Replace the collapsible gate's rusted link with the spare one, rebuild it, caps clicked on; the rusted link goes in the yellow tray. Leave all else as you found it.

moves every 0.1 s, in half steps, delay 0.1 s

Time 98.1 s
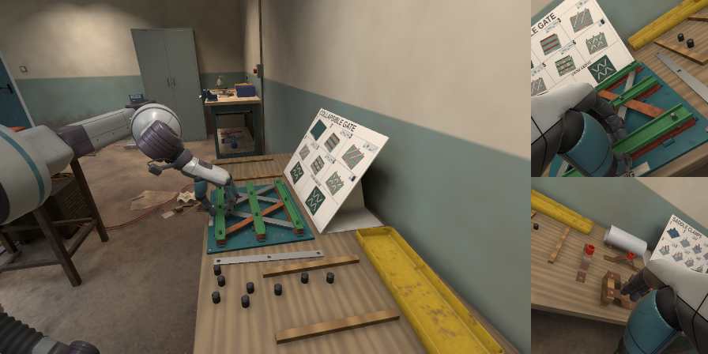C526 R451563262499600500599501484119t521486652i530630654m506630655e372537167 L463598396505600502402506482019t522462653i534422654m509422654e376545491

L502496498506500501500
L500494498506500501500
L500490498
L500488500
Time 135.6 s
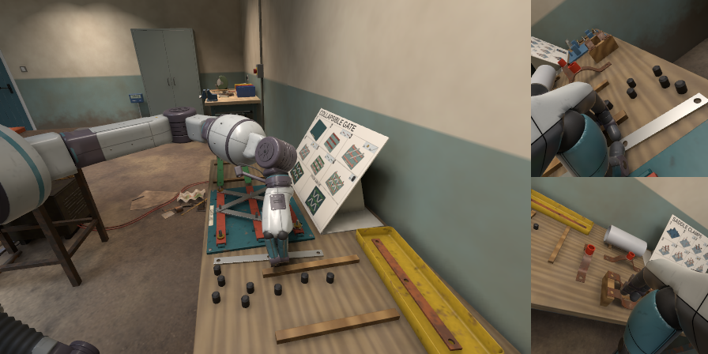C526 R451563262499600500599501484119t521486652i530630654m506630655e372537167 L502608357500600495491505600000t525451634i527427636m508446593e422549463

L500502500t500498498i501505498m500500496
hold
L500502500t500498499i500503499m500500496
Lt500498499i500502499m500500496
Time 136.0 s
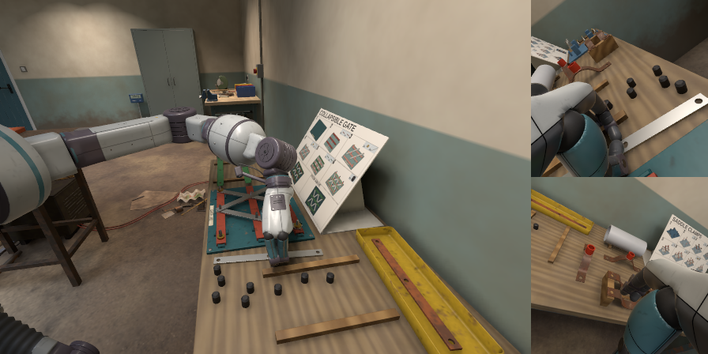C526 R451563262499600500599501484119t521486652i530630654m506630655e372537167 L502608357500600495491505600000t525449632i528431634m508446589e422549463

Lt500497499i500503499m500500496
Lm500500496
Lt501497499i501503499
L500490500t500500499i500501499m500500499
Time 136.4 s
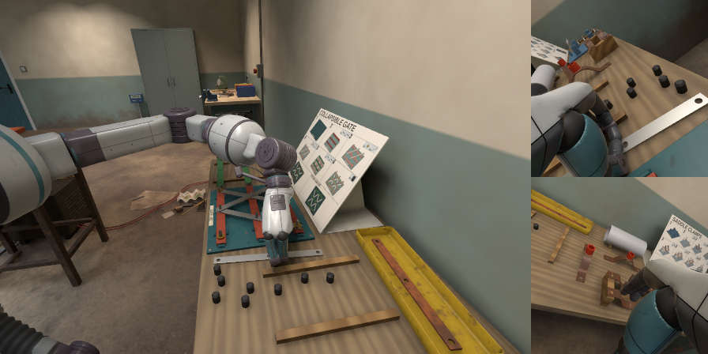C526 R451563262499600500599501484119t521486652i530630654m506630655e372537167 L502608357500600495491505600000t524449632i528432634m508446584e422549462

L500474500t500508500i499494500m500500503
L512462502t500515503i498488501m500500504
L527460505t500515501i498487501
L533472504502482502500t500510501m500500503
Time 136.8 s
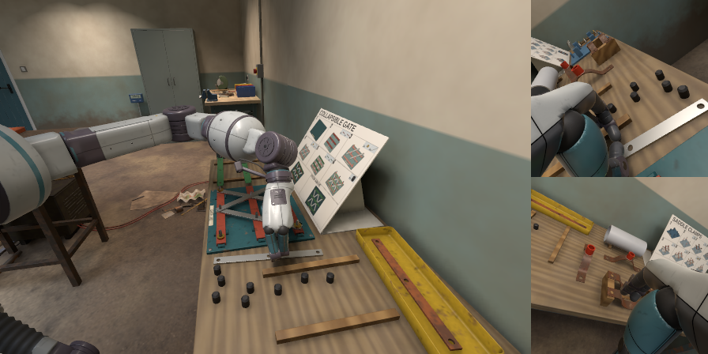C526 R451563262500600500599500484119t521486652i530630654m506630655e372537167 L505601358500600495491505599007t524461634i526422635m508446587e424546461

L529488502505456505500m500500506
L523494505505440505500m500500505e485476512
L521494505505436505500e487474510
L525496505504436503500e494472503
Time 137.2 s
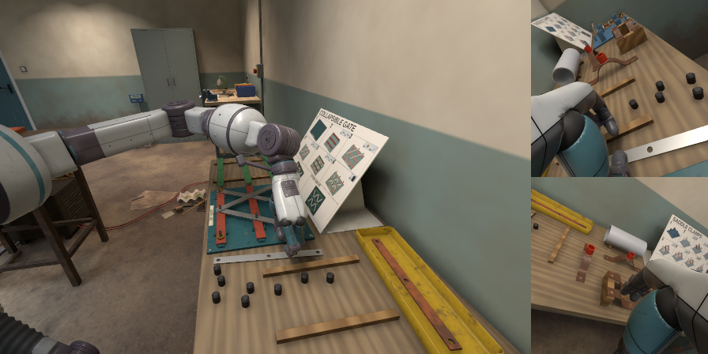C526 R451563262499600500599501484119t521486652i530630654m506630655e372537167 L510599358497600498459501591013t524465634i526418635m508446593e422541462

L531498502504436503500
L534500502507434505500
L535500504507434505500
L535502506506436503500e517474476
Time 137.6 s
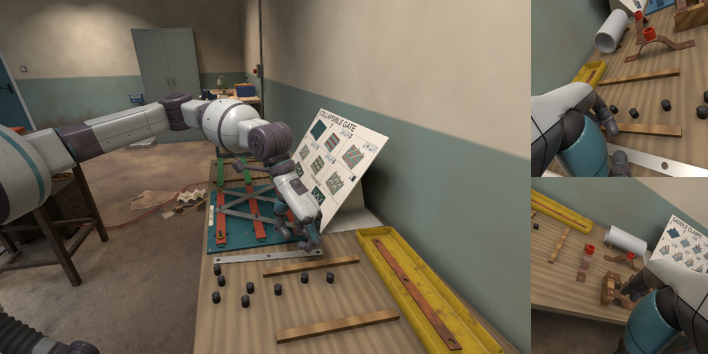C526 R451563262499600500599501484119t521486652i530630654m506630655e372537167 L516599359492600500421494561013t524465634i526418635m508446593e424533459

L531504506506436503500
L527504505506436503500
L525504503507436505500
L527508503506446503500
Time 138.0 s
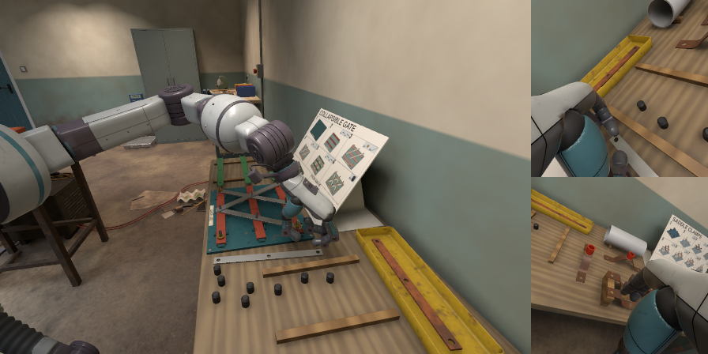C526 R451563262499600500599501484119t521486652i530630654m506630655e372537167 L523599360489599499402489518013t524465634i526418635m508446593e429528452

L533514504506460501500e529494460
L531522504504476501500
L521530503
L513524504
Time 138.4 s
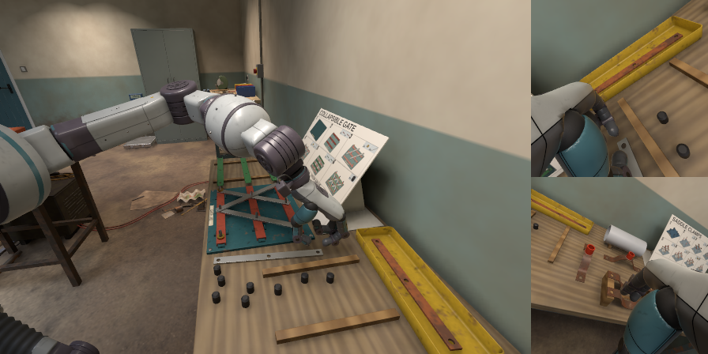C526 R451563262499600500599501484119t521486652i530630654m506630655e372537167 L529603361486599498401486492013t524465634i526418635m508446593e433528445

hold
hold
hold
hold
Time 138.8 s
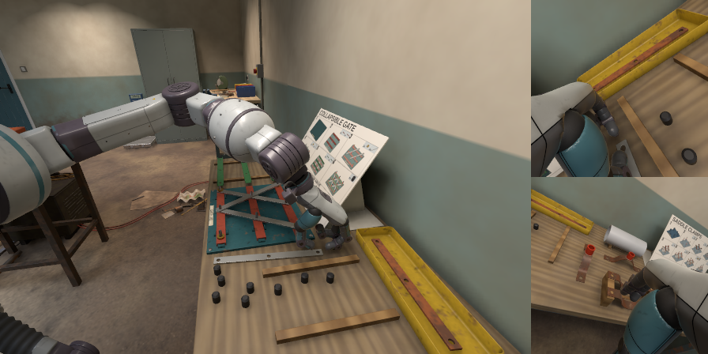C526 R451563262500600500599500484119t521486652i530630654m506630655e372537167 L530605362487599499401487492013t524465634i526418635m508446593e434528445

L500502500
L500506498500498502500
L500510498
L500512500
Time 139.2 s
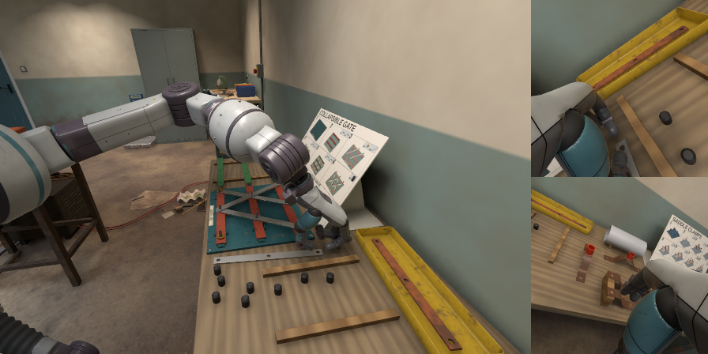C526 R451563262499600500599501484119t521486652i530630654m506630655e372537167 L530606361486599499401486491013t524465634i526418635m508446593e434529445

L500512500
L500508500
L500506500
L500506500
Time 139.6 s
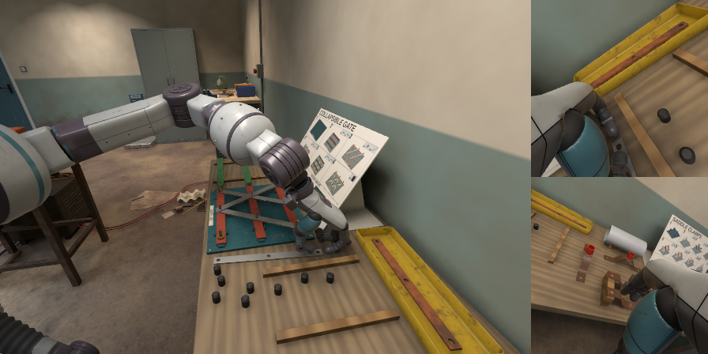C526 R451563262499600500599501484119t521486652i530630654m506630655e372537167 L530608361486599499401486491013t524465634i526418635m508446593e434529444

L500500500
hold
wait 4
L498500500
L494498499498500502500
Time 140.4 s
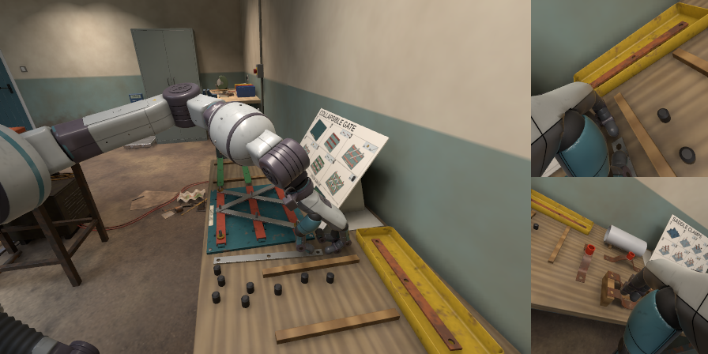C526 R451563262499600500599501484119t521486652i530630654m506630655e372537167 L529608361486599499401486491013t524465634i526418635m508446593e434529445

L488498500i500500501
L482498498
L473500497
L467500496
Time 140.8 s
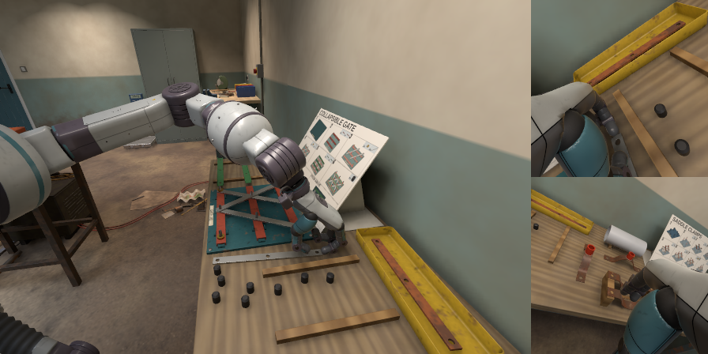C526 R451563262499600500599501484119t521486652i530630654m506630655e372537167 L526608361485599498401485492014t524466634i526417636m508446593e433529446

L457500498i500501499
L451502498
L447502497
L447500495i500501499e484502520
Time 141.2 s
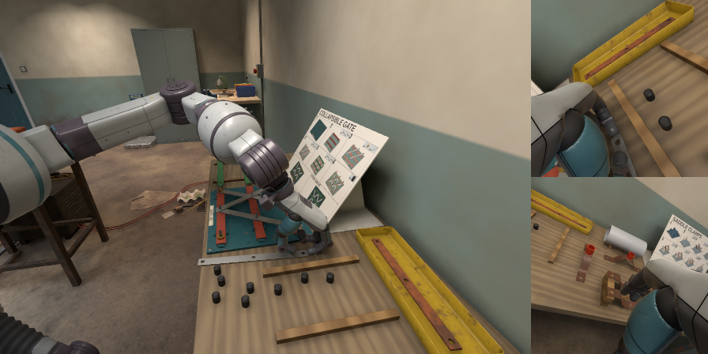C526 R451563262499600500599501484119t521486652i530630654m506630655e372537167 L516608360486599498401486492014t524466634i526418635m508446593e429528451

L447500497e484504520
L447500497e484500518
L447500497i500501500e484500518
L449500495
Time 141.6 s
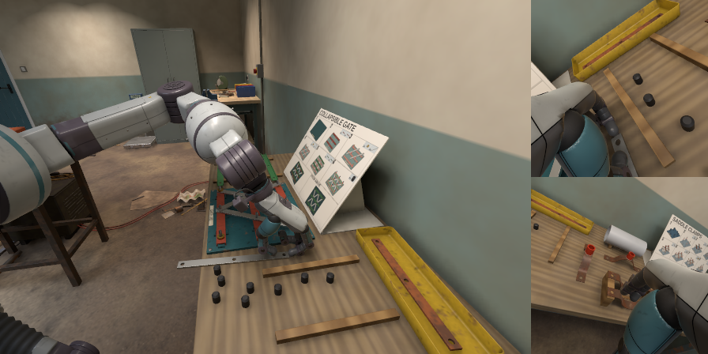C526 R451563262499600500599501484119t521486652i530630654m506630655e372537167 L504608359486599498401485491013t524466634i526418635m508446593e425528455

L449498495
L451500496
L461500497
L473500497
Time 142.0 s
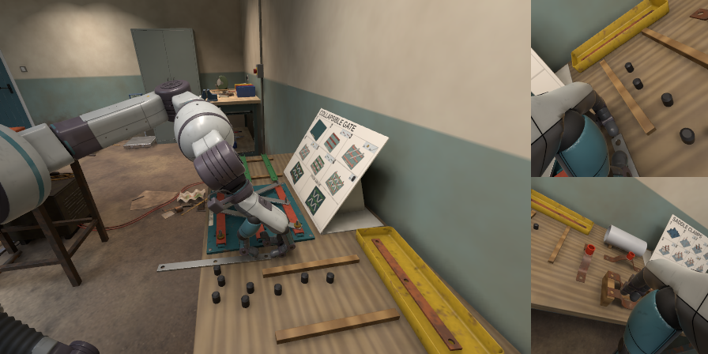C526 R451563262499600500599501484119t521486652i530630654m506630655e372537167 L494608358486599498401486492013t524466634i526418635m508446593e422527458

L486500500
hold
hold
hold
hold
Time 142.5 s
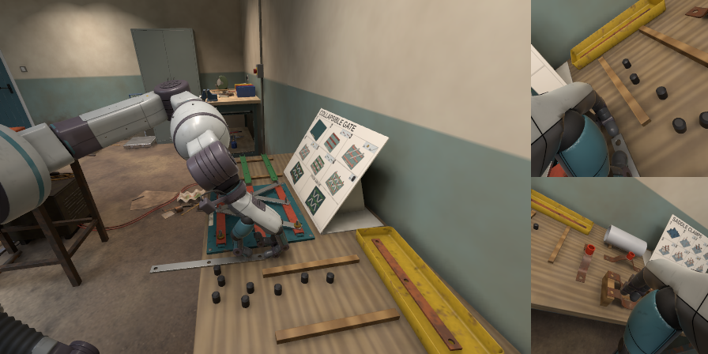C526 R451563262499600500599501484119t521486652i530630654m506630655e372537167 L492608358485599498401485492013t524466634i526419635m508446593e422527459

L502492500i500499500
L504482499502502498500
L498468498501506494500
L490456499501510492500e484494514
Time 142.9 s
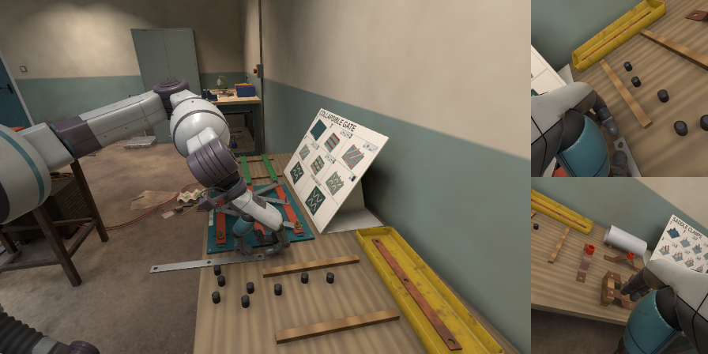C526 R451563262499600500599501484119t521486652i530630654m506630655e372537167 L492604358487599499401487494013t524465634i526418635m508446593e421526459

L486442500501512490500e477496523
L484436500500512488500e473488524
L486446500499510490500
L490466499499508494500
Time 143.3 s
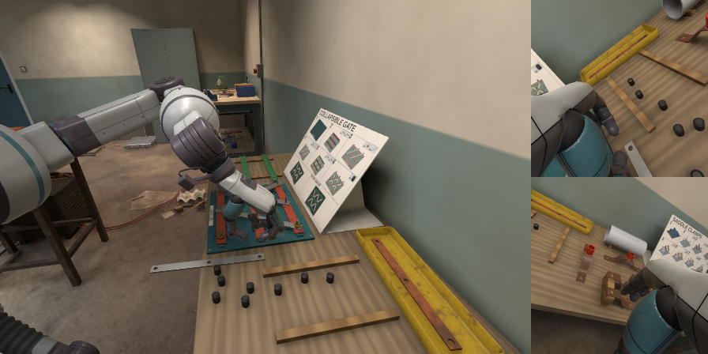C526 R451563262500600500599500484119t521486652i530630654m506630655e372537167 L489592358495600500400495502013t524465634i526418635m508446593e416524464

L498484498
hold
hold
hold
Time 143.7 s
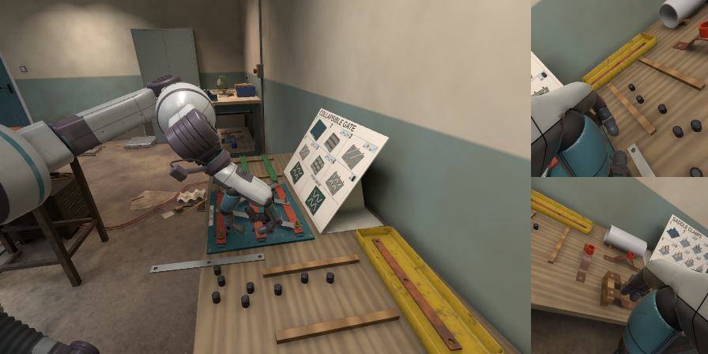C526 R451563262499600500599501484119t521486652i530630654m506630655e372537167 L489590358496600500400496504013t524465634i526418635m508446593e415523464

Li500500501
Lt500503505i499495507m500500505
Lt500516515i500481517m499498524
Lt501534519i503464518m498473550
Lt501538513i505463510m500433553
Lt498531503i507474501m502436534
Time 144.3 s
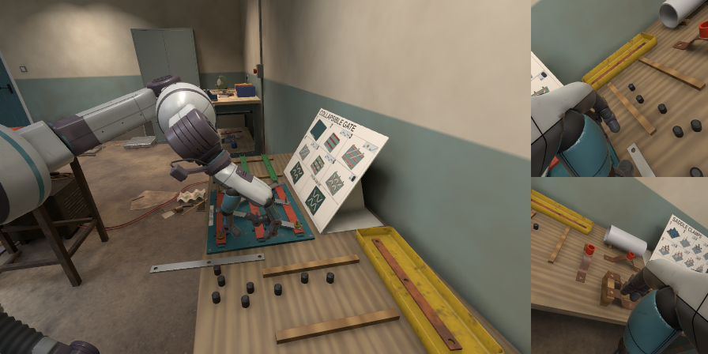C526 R451563262499600500599501484119t521486652i530630654m506630655e372537167 L489590358496600500400496504058t525490652i526388655m507434633e415523464

Lt496517499i506489499m502454511
Li504496499m501479500
hold
L498500500500502500500t500494501i500501500m500501499
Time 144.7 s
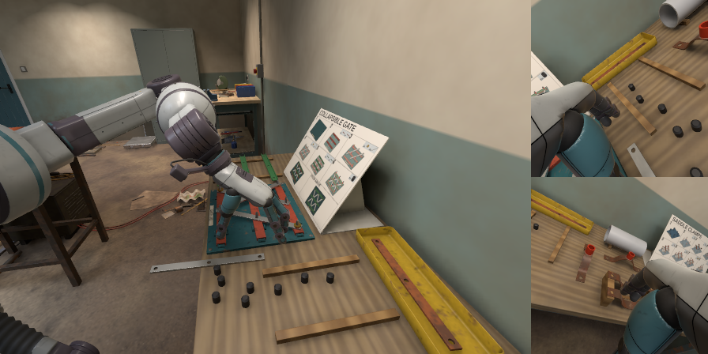C526 R451563262499600500599501484119t521486652i530630654m506630655e372537167 L489590358496600500400496504119t521513652i533373655m509371654e415523464

L484500498498518500500t500490501i500503500m500508500
L465500496496536501500t500488501i500505499m500512500
L449500495494550501500t500489500i501506499m500511500
L441500494492560501500t500489500i501505498m500511500
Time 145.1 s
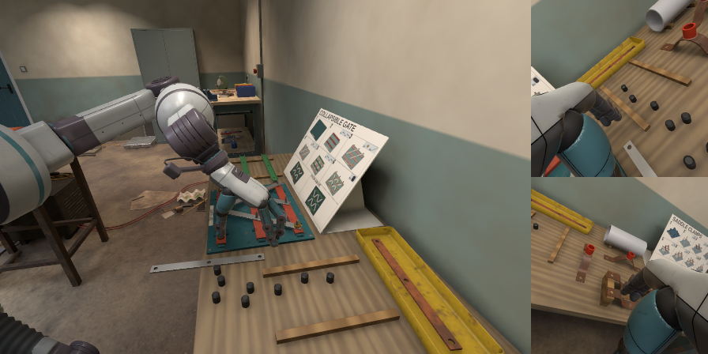C526 R451563262499600500599501484119t521486652i530630654m506630655e372537167 L484590357496600499403496522101t521502653i533380656m509381654e410526470

L438502492492564501500t500489500i500506499m500511500e455542544
L440502492490564501500t500489500i500508500m500511500e459542540
L440502492490566501500t500489500i500510500m500511500
L441500494490566501500t500489500i500511500m500511500
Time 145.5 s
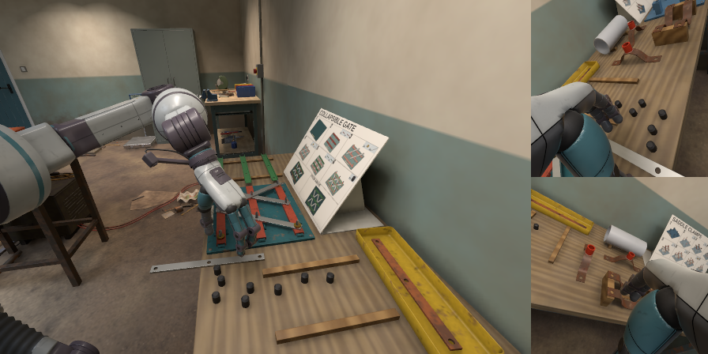C526 R451563262499600500599501484119t521486652i530630654m506630655e372537167 L469590355494600496428499569073t521487653i534391655m509396654e401533478

L447502493490564503500t500490500i500511500m500511500
L455504494490564503500t500491500i500511500m500511500
L463508495492564503500t500492500i500511500m500511500e512524496
L469512494492562503500t500492500i500511500m500511500
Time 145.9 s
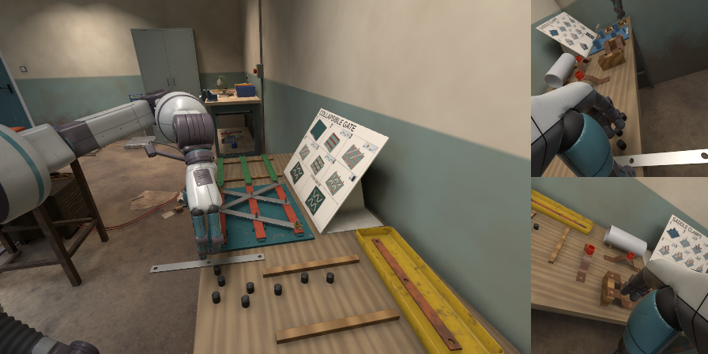C526 R451563262500600500599500484119t521486652i530630654m506630655e372537167 L460590354492599493463503593050t521477653i534403655m509408654e399537479

L465526493495542505500t500491500i500511500m500504500
L461538493497518504500t500493500i500507500m500505500
L469542496498504502500t500497500i500505500
L484538498t500501500i500501500m500501500
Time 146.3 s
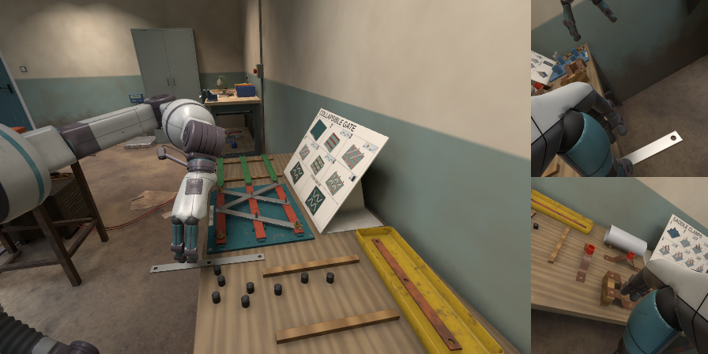C526 R451564262499600500599501484119t521486652i530630654m506630655e372537167 L452597352489599492487506599031t521467653i534415655m509417654e400541479

L494524499t500497499i500503499m500502499
L500510500t500498500i500502500m501500500
Lt500497500m500501500
Lt500495499i500502500m500502500
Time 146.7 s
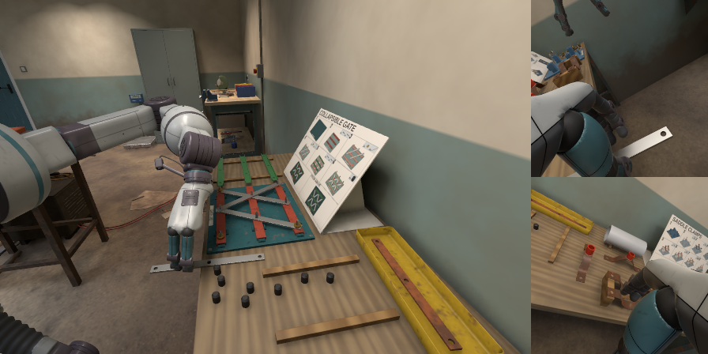C526 R451563262499600500599501484119t521486652i530630654m506630655e372537167 L451601352488599492487506599027t522465653i534418655m509418654e400541479

Lt500501500i500501500m500499500
Lt500502500m500499500
L502508500t500500501i500502500m500502500
L504524497502500498500t500497500i500505500m500504500
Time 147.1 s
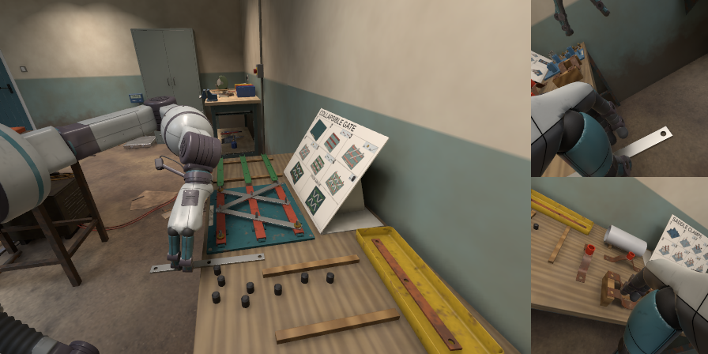C526 R451563262499600500599500484119t521486652i530630654m506630655e372537167 L451602352488599492486506599026t521465653i534419655m509419654e400542479

L504530497t500496500
L502520500500498498500t500495500i500505500m500504500
L500508500i500505500m500504500
Lt500502500i499500500m500504500
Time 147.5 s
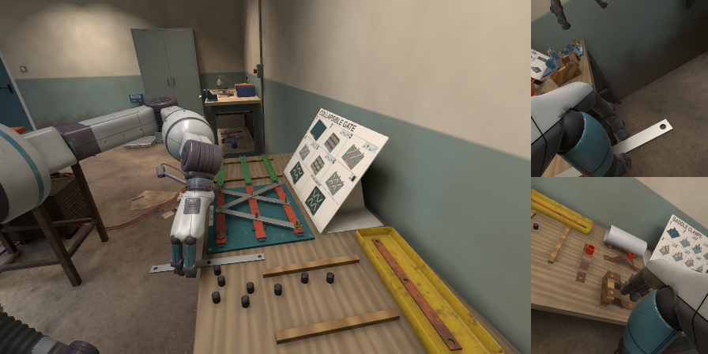C526 R451563262499600500599501484119t521486652i530630654m506630655e372537167 L451606352490599493486506599017t522461654i534424655m509423654e401542479

L500500500t500495498i499503499m500501499
Lt502482494i499507497m499506497
Lt503471490i498513495m499510495
L500500500t503469489i498515495m499513495
